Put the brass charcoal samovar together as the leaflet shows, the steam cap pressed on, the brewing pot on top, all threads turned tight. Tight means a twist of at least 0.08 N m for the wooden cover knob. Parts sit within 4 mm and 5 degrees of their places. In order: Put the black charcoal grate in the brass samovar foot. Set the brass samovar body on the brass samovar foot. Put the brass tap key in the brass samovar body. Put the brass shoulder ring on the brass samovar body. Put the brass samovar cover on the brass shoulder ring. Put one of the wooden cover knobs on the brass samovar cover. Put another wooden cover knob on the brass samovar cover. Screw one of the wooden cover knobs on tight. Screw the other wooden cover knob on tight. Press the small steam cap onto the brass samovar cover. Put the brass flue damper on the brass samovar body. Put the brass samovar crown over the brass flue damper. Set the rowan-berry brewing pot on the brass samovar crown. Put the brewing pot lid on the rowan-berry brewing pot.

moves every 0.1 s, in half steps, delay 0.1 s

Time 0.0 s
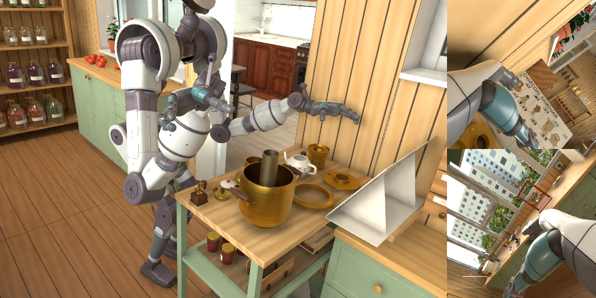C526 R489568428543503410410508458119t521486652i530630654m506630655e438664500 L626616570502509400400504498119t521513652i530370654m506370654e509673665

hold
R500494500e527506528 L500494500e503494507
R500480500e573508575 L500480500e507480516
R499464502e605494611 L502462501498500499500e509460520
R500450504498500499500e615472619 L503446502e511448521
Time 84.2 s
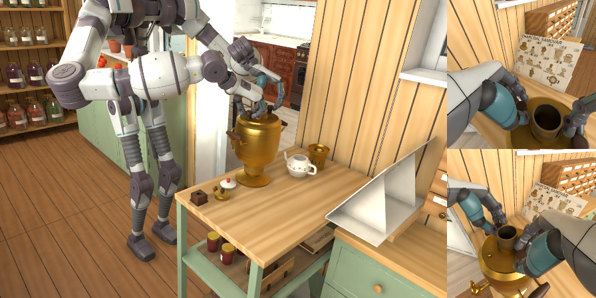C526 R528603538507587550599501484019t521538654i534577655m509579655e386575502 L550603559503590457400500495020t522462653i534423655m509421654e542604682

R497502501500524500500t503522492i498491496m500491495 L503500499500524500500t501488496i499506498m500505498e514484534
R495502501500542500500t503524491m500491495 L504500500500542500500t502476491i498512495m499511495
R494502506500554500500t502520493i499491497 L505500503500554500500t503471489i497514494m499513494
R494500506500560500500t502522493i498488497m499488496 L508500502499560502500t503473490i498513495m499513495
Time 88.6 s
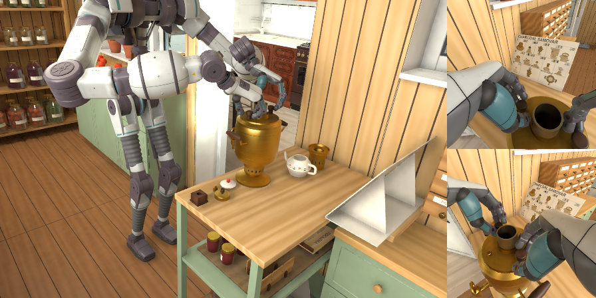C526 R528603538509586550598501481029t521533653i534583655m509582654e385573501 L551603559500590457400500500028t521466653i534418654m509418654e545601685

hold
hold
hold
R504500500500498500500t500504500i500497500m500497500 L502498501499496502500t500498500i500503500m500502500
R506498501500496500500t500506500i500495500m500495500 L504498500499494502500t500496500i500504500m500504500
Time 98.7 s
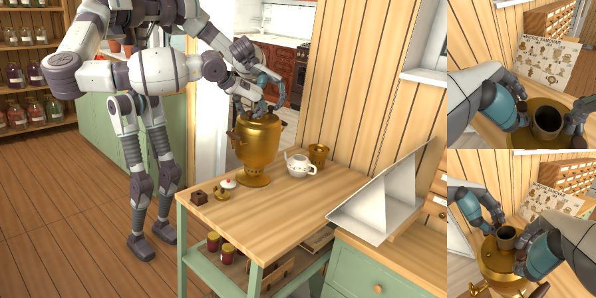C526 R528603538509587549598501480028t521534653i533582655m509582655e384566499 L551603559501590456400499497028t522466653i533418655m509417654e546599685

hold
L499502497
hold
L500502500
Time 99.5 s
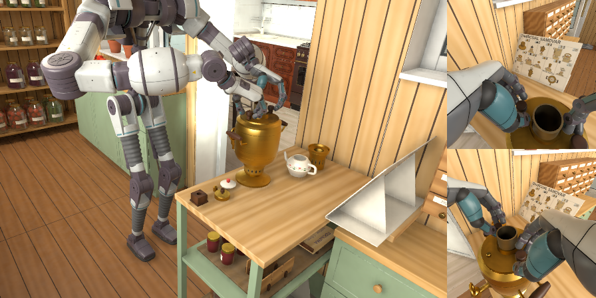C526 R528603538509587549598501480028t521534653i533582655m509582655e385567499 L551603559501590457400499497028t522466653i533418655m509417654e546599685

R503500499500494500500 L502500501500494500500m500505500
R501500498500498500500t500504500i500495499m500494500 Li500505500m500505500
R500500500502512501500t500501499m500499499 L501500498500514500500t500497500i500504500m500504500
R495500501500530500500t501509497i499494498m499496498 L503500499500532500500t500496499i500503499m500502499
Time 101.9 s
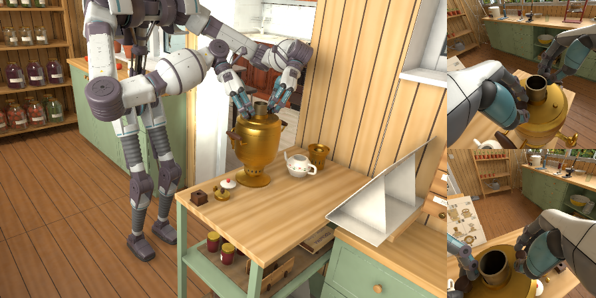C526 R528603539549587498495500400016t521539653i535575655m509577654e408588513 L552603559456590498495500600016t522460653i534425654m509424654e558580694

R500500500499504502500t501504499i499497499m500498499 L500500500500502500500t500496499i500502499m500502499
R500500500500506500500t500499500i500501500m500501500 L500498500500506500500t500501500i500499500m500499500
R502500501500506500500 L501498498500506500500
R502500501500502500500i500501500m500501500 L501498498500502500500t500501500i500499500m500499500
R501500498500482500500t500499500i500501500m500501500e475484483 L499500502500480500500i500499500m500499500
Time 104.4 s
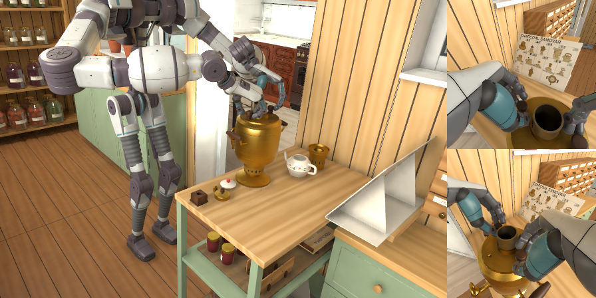C526 R528603538508586550598501481025t521535653i534581654m509581654e385563497 L551603559501590457400499496025t521465653i534419655m509419654e546600685

R500500500500498500500t500504500i500496500m500495500 Lt500496500i500505500m500504500
R499500502500514500500t500499500i500496500m500501500 L502500501500514500500t501495498i499502499m500502499
R496502502500532500500t501508498i499497499m500496498 L504500500500534500500t502486496i499505498m500506498
R493502503500548500500t502518495i499494498m499492497 L506500501500552500500t502478492i498509496m499510495e522468567
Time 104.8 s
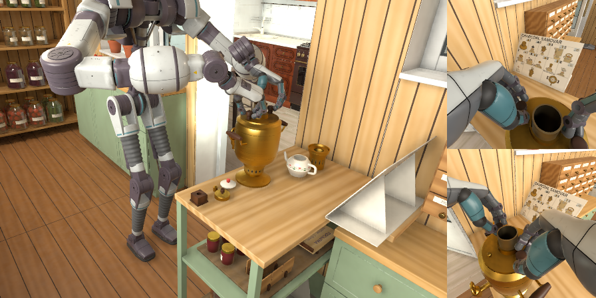C526 R528603538511586549597501477020t521537653i534577654m509578655e383562497 L551603559499590457400499502019t522461653i534423654m509422654e547598688

R492500505500558500500t503528490i498490496m499487495 L506498501500562500500t502474490i498512496m499512495
R494500506500562500500t503531488i498487495m499485494 L506498501499566502500t503470488i498514495m499514494
R497500505500562500500t503531488i498486495m499485493 L506498501499566502500t503469488i498515495m499514494
R497502505499562502500t503529488e520534513 L507500500497566501500i498516495m499515494e522454553
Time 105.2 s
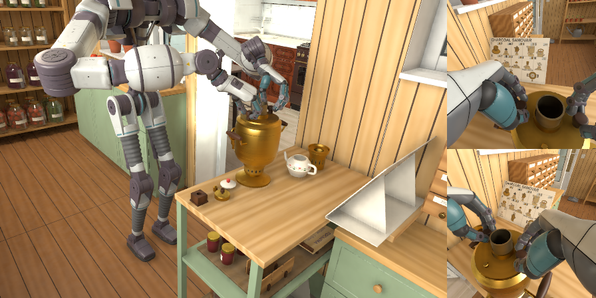C526 R528604539529586541580502440015t521541652i533576654m508577654e380567499 L551604559481591463410499544015t522459652i533424654m509422653e552590701

R497500505497562501500t504528489 L508500498497566501500
R499500506497562501500t504527490i498487496m500486494 L508500498498564503500t502471488i497515495
R498500508499562502500t503525490m500487494 L507500497498564503500t502473490i497513496m500513495
R500500507499562502500t503524491i497488496e574534524 L506500494499566502500t501475491i498512496m500512496
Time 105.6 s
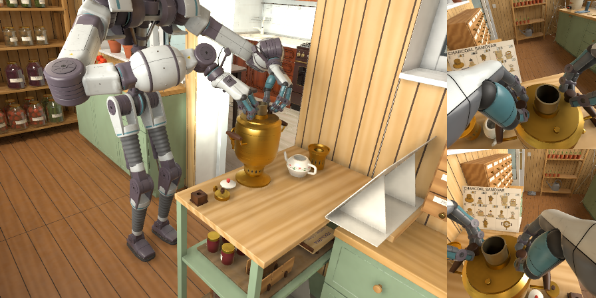C526 R527604539544587524546502411015t522541652i534576654m508577654e389576503 L551604559465590475440499580015t522459652i534424654m508423653e556582705

R500500507499560502500t503523492m500488495 L506500494499564502500t501477492m500511496
R500500507499554502500t503522492i498489496 L505500496499558502500t501478492i498511496m499510496
R500502507498544503500m500489495 L502500497499548502500t500480493i498510497
R502500504498528503500t503521492e549510516 L501500498499528502500t500481494i498509497
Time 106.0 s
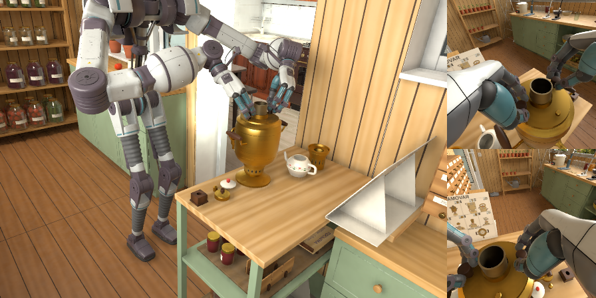C526 R527604539550587505507502400015t521541652i534576654m508577654e403582508 L552604559457590491479499598015t522459652i534424654m509422654e558579698

Rt502521493m500489496 Lm500509497
Rt503522492m500489495 Lt500483495i498508497m500508497
Rt502521493i498490497m500490496 Lt500486496i499507498m500507498
Rt502516495i498493498m500492497 L498500499t500488496i499506498m500506498
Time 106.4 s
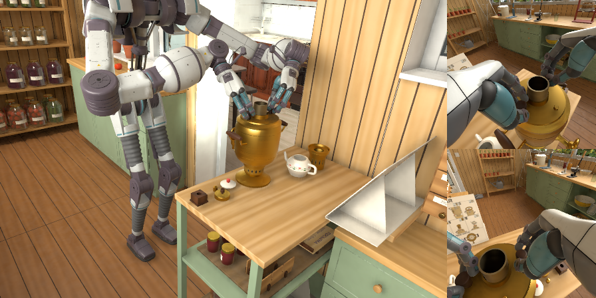C526 R527604540549587500499501400015t521541652i534576654m509577654e406582509 L552603559456590495487500599016t521459653i534424654m508422654e558580697

R500500500
Ri498492497
Lt500486496
L499498502t500484495i499507498m500507497
Rt502517494i498491497m500491496
Rt502518494m500490496
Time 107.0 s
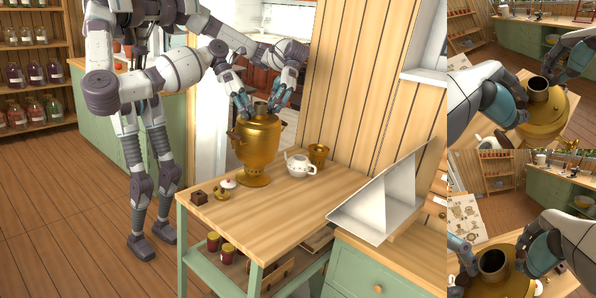C526 R527604540549587500499501400016t521541652i534577654m509577654e406582509 L552603559456590495486499599016t521460652i534424654m509422654e558580697

Rt502519494 Lt500484495
R500498500500502504500t501510497i499495498m500495498 L500498500500502500500t500492498i499504499m500504499
R502496501500504512500t501500500i501500500m499500500 L500498500500506500500t501500500i499500500m500501500
R504496500500506512500t500499500i500501500m500501500 L501498498500508500500t500501500i500499500m500499500
R502500501500506507500
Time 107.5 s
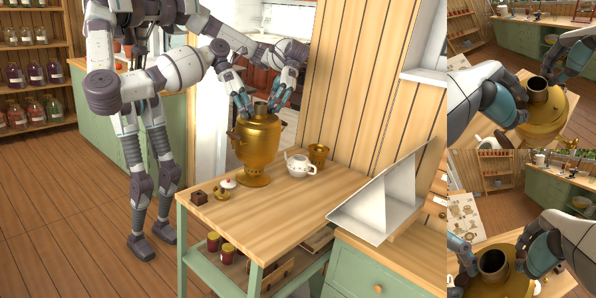C526 R527603540544590499497501400018t521540652i534577654m508578654e410581510 L552603559456590496489499599018t522461653i534423654m508422654e558579696

R500502500499494502500t500499500i499501500m500501500 L500500500500492500500t499500500i500499500m500499500
R499498497500472500500i500501500m500501500 L498498503500470500500t500501500i500499500m500499500
R499498495500450500500t500498500i500502500m500502500e431472467 L496500507500448500500t500502500i500497500m500497500
R497498493500436500500 L493500507500432500500
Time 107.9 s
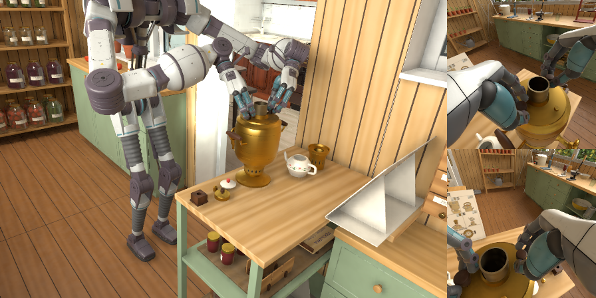C526 R528604539542591504508501400021t521538652i534579654m508580654e404578507 L552603559457590491476499597021t521463653i534422655m509420654e558579701

R498498492501428498500i500501500 L494502506500426500500
R500500493503426499500t500498500m500501500e412460467 L492502505500424500500
R502500492503426499500i500501500 L493502503501422498500
R502500492502426497500 L493500503499422497500
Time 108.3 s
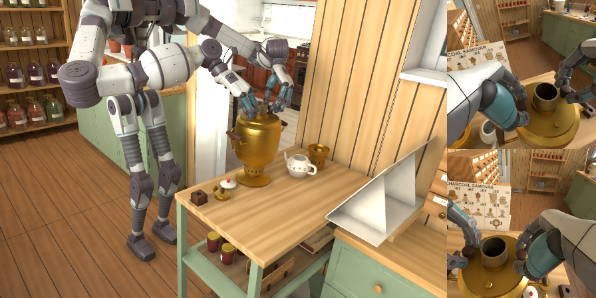C526 R527604539534591524556501417024t521536652i534580654m509581654e389570500 L551603559467590471431498572025t521464653i534420654m509418654e555584706

R504498490502426497500 L493500500499424497500
R502498492504428498500t500499501e477456484 L491500499501424498500t500501500i500499500
R506496494504434498500i500501501 L491500499501428498500m500501500
R507496493504442498500 L494500499502436497500t500502500i500499500
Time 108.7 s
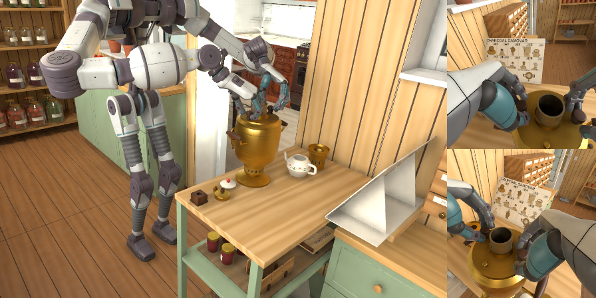C526 R527604539517591539590502456026t521535653i534581654m509582654e384562497 L551603559487590458403498525026t521464653i534419654m509418654e550594695

R505498496504456498500 L496502500504452498500
L497500498503476499500i500499500m501500500
R500498500501494498500
Rt501499500
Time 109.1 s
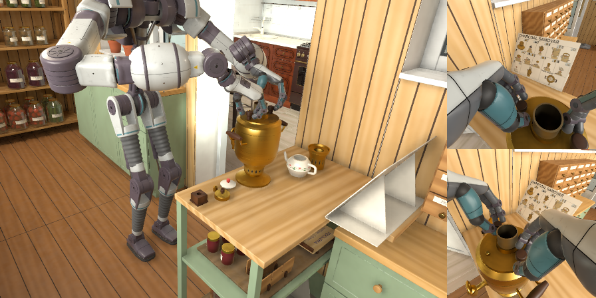C526 R528604538508590543598502479027t521534653i534582655m509582654e385561497 L551603559500590456400499498027t521466653i534418654m509418654e548598686

hold
hold
R501502498
L503502499
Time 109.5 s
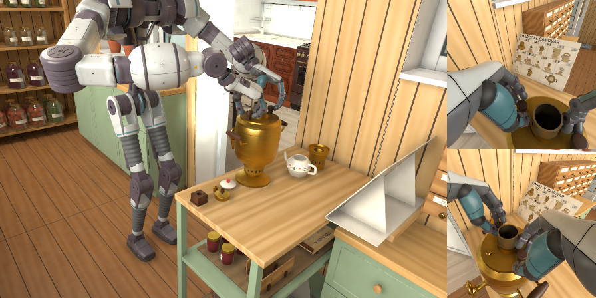C526 R528603539508590543598501480028t522533653i534582655m509582654e385561497 L550603559500590457400499498028t521466653i534418654m509418654e548597686

hold
hold
hold
R500500500500496500500t500503500i500496500m500497500 L500500500500496500500t500497500i500503500m500502500
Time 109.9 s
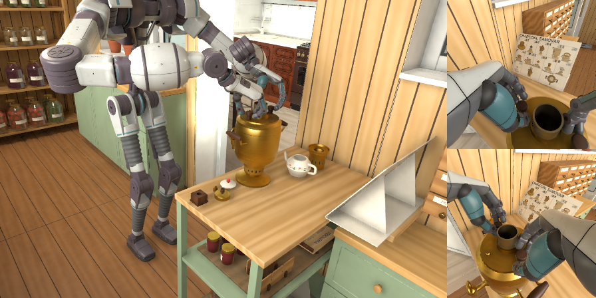C526 R528603539508590543598501480028t522533653i534582655m509582654e385561497 L551603559500590457400499498028t521466653i534418654m509418654e548597686

R503500499500494500500t500505500i500494500m500495500 L501500498500494500500t500496500i500505500m500504500
R503500499500494500500t500505500i500493500 L501502498501494498500t500496500
R501500498t500505500m500495500 Lt500496500i500505500m500504500
R498500499500514500500t500504499i499497499m500498499 L500500500500514500500t500501500i499500500m499500500e511486521
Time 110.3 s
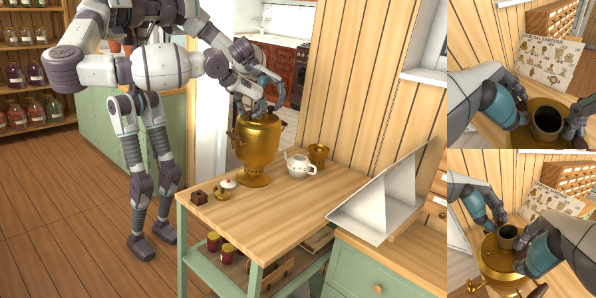C526 R528603538506590544599501483019t522537654i534576655m509578655e386561497 L551603559502590457400500495020t521463653i534423655m510422654e547598684

R496500502500534500500t501514496i499493497m500494497 L503500499499534502500t501488497i499505498m499505498
R494500506500550500500t502523492i498490496m500491495 L506500501500550500500t503476492i498511496m499511496
R494500506499558502500m500490496 L505500503500560500500t504467487i498516494m499515493
R495500504499562502500t502522493i498489497m499489496 L506498501499564502500
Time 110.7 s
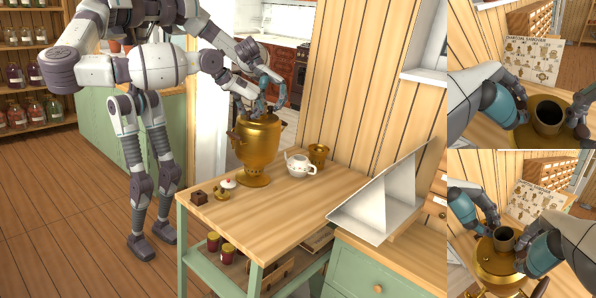C526 R528604539519590540588502453016t522540653i534575654m509578654e383563497 L551604559489591460404500526016t522460652i534424654m509423654e551592695

R495502504500562500500t502522493m499488496e513526510 L509498501498564503500t502469488i497516495m499515494e520454566
R497500505498562499500 L507498500496564502500t502470488i497515495
R497500505497564501500t502521493 L507498500497564501500t502471489m500514495
R497502505499564502500t502518494i498491497m500491496e557534518 L507500500499564502500t501473490i498513495m500512495
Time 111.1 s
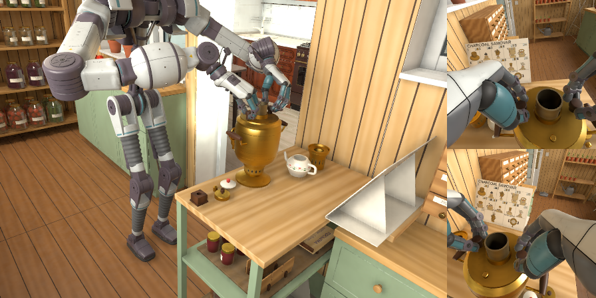C526 R527603539535590527559501419015t521540653i534574655m509577654e387570500 L551604559471591469425499566015t522459652i534425654m508424654e555584705

R499502506499562502500t502516495i499492497m500492497 L508500498499564502500t501476491i498512496m500511495
R500502504499562502500t502515496i499493498 L508500495498564503500t500478493i498510497m500510496
R500502507498562503500t502514496i499494498m499493497e586530529 L506500494498562503500t500480493i498509497m500509496
R501502505498556503500 L505500496499556502500t500481494m500509497
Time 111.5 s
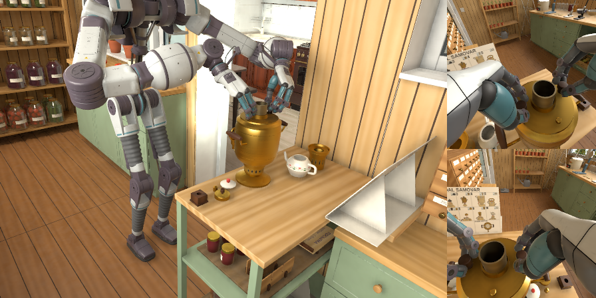C526 R527604539543590509518501402016t521539653i534574655m509577654e401576505 L552604559459590485462499593016t522460653i534425654m509423654e558578703

R501502505498546503500t502513496 L504500498499546502500t500482494i498508497m500508497
R500502504499528502500m500494498 L501498498499528502500i498509497
Rt502514496
Rt502516496m500493498 Lt499483495i499508498
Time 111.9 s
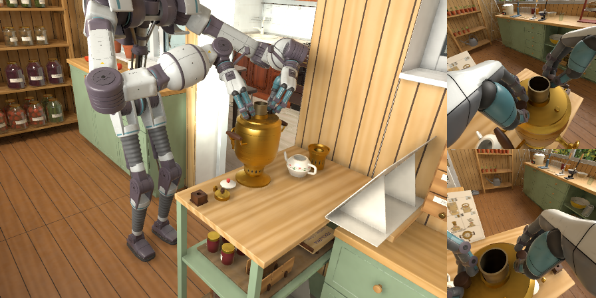C526 R528604540544590499497501400016t522539653i534574655m509577654e410580509 L552604559456590493483499599016t522460653i534425654m509423654e559578699

Rt501512497i499495498m500495498 Lt499486496i499507498m500507498
hold
Rt501511497 Lt499486496i498506498
Ri499495499 Lt499487496m499506498
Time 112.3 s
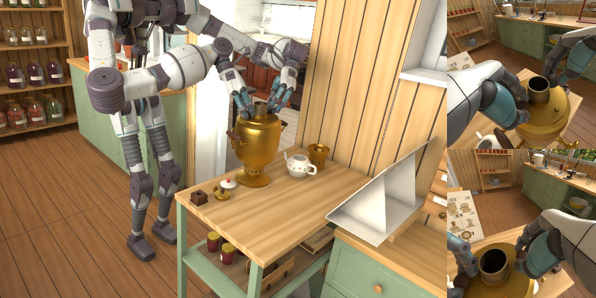C526 R528604540543590499497500400016t522539653i534575654m509577654e410580509 L552604559456590493483499599016t521460653i534424654m509423654e559578699

R500502500
Lt499488496i499506498
hold
Rt501513497i499494498m500494498 Lt499487496
Rt501514496m500493498 Lt499486496m500507497
R501502498502502501500t501507498i499497499m500496499 L502498501500502500500t500493498i499503499m500504499
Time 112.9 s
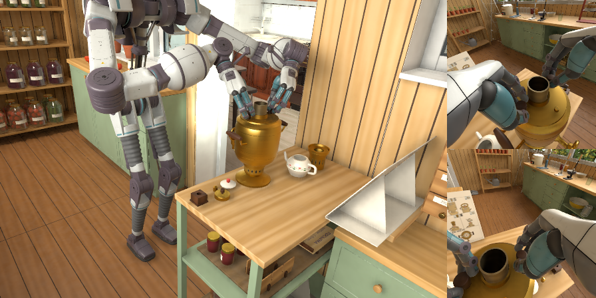C526 R528604540543590499497500400016t522539653i534574655m509577654e410580509 L552604559456590493483499599016t521460653i534425654m508423654e559578699

R500500500502504501500t500500499i500501500m499500500 L502496501500506500500t501500500i499500500m500501500
R500500500500506500500t500499500m500501500 L503496499500506500500t500501500i500499500m500499500
R500500500500506500500i500501500 L501498498500506500500
R500500500500494500500t500499500i500501500m500502500e493490493 L500498500500494500500t499500500i500499500m500499500
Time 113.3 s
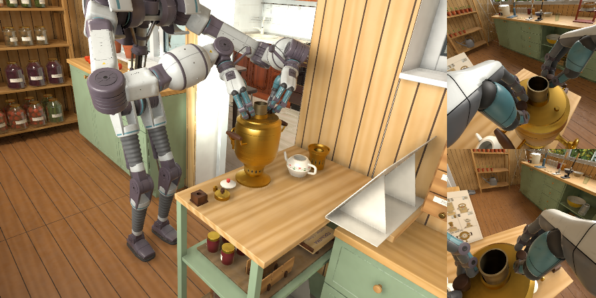C526 R528604540543590498493501400020t522537653i534576655m509578654e412580510 L552603559456590495487499599020t521462653i534423655m508422654e559578698

R499500497500472500500i500502500e462478477 L498498503500472500500t500501500m500499500
R499500495500450500500t500496500i500505500m500505500 L497500505500448500500t500503500i500497500m500496500
R498500492500434500500t500497500i500504500m500504500 L493502507500434500500m500497500
R498496492501426498500i500503500m500502500e403460464 L491500506500428500500
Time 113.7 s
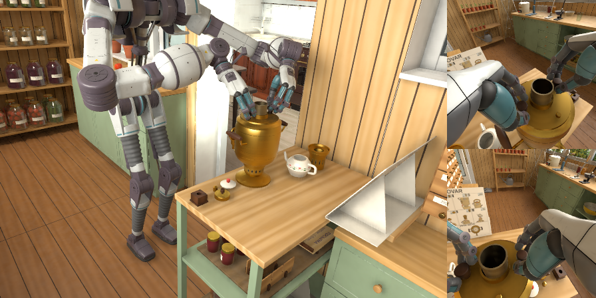C526 R528604539540591511524501403027t522534653i534580655m509582654e401575504 L552603559460590482456498590025t521465653i534420655m508418654e558578705

R500498493501424498500i500503500 L492500505501426498500i500498500
R502500492502424497500 L493502503499424497500
R502500492504426498500i500501500e438458479 L495504501499424497500m501500500
R504498490504426498500m501500500e456452480 L493502500501424498500
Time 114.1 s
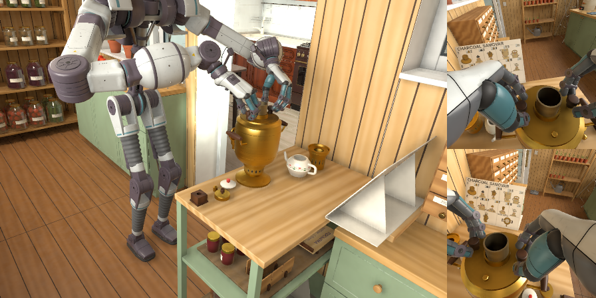C526 R528604539529591531570502429029t521533653i534582655m508582654e386567499 L551603559475590464416499555027t521465653i534418655m508418654e555584705

R505496491502424497500e477450484 L493500500501424498500t501501500
R505498491502430497500e495452485 L493502500501430498500
R507496493502440497500e509464489 L491502499501438498500
R505496496504458498500e514482497 L494502499503456499500
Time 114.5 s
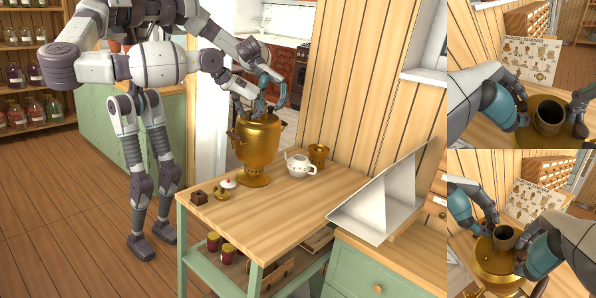C526 R528604538511590541596502471028t521533653i534582655m509582654e384557496 L551603559495590456400499508028t522466653i534418655m509418654e551593691

R503496499503478499500 L497500498504478498500
hold
hold
hold
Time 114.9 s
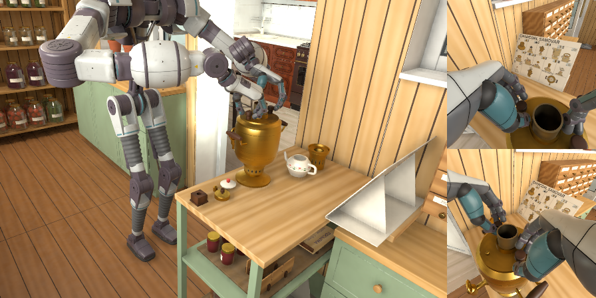C526 R528604538507590543598502480028t521533653i534582655m509582654e386557496 L551603559500590457400500498028t522466653i534418655m509418654e550594687

hold
hold
R501500498
hold
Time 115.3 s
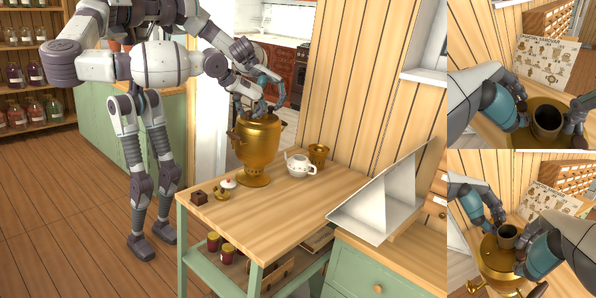C526 R528604538507590544598502480028t521533653i534582655m509582654e386557496 L551603559501590457400500498028t522466653i534418655m509418654e550594687

L500500500
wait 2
R499500502500498500500t500503500i500496500m500497500 L501502498500498500500t500497500i500504500m500503500
R501500503500494500500t500505500i500494500m500495500 L501500498500494500500t500496500i500505500m500505500
R501500503500494500500 L500500500500494500500i500505500
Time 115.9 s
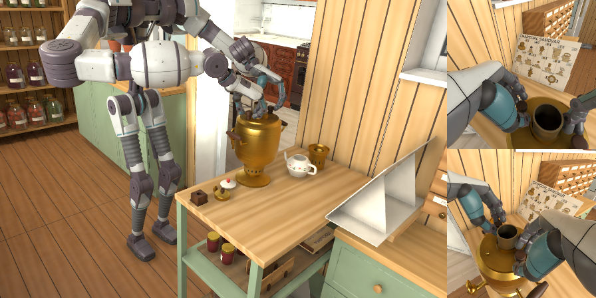C526 R528603539507590544598502481026t522535653i534580655m509581654e386557496 L551603559501590457400500497025t522465653i534420655m509420654e550594686

Rt500504500i500496500m500495500 L500500500t500497500i500504500m499500500
R498500499501514498500t500505499i499497499m499497499 L502502501500514500500t499500500m500499500
R497500501500534500500t502518495i498491497m499492496 L502500501500534500500t501489497i499506498m500506497
R493502503499550502500t503529489i498486495m499487494 L503500502500552500500t502476492i498511496m500513495
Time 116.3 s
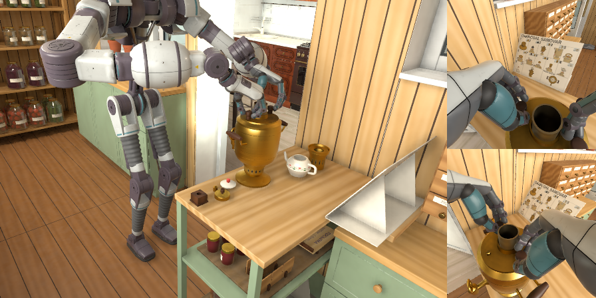C526 R528604538509589544597501476018t522538653i534576655m509577654e384557496 L551604559499590457400500502020t522463653i534424655m509421655e551593689

R494502506499558502500 L506498501499562502500t503468487i497515494m499517493
R496502507498562499500t503526491i498486495 L509498501499566502500t503470488m499515494e522456575
R497500505498562499500t503524491 L509498501499566502500m499515494e521452565
R498500503500562500500t503523492i497487495 L507498500499566502500t503471489e520456552
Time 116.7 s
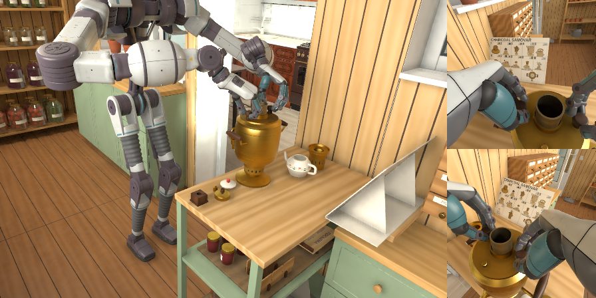C526 R527604539526590535579502439015t521540652i534575654m509576654e383562497 L551604559481591463410499544015t522460652i533426654m509423654e555585702

R498500503500562500500t502521493i497488496m499489496 L507498500498566503500t502473490
R499502506499564502500t502520493i498489496m499490496e556532516 L508500498498564503500t502474491i498512496m499514495
R499500506499564502500t502519494i498489497 L507498497496564502500t501476491i498511496m499512495
R500502507499562502500i498490497m500491497 L507498497496564502500t501478493i499510497m499511496
